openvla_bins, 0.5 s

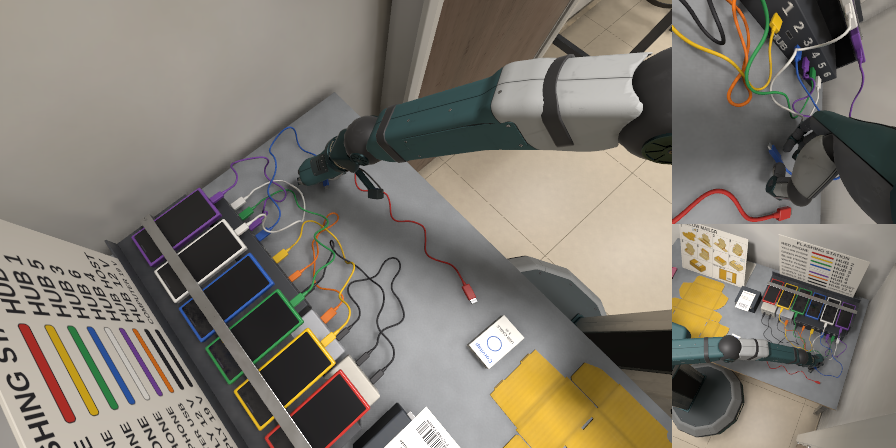R -24 -108 782, 15 -7 99, -96 22 17, 11, tips 18 29 107, 18 65 108, 6 44 74. Base. Camera 719, -5 -31 -95

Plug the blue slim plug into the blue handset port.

129 131 137 128 128 127 9 128 132 128 128 124 128 128 128 128 128 128 128
